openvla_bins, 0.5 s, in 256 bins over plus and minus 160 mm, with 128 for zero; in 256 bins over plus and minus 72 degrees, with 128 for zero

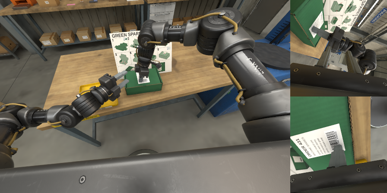R -30 -105 652, -17 59 79, 18 81 -56, 0. L -97 -94 494, 57 -60 57, -3 -70 -71, 40. Base. Head -5 55. Camera 563, 0 -57 -82

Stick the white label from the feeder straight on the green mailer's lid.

147 108 125 128 128 128 0 128 128 128 128 128 128 94 128 128 128 128 128
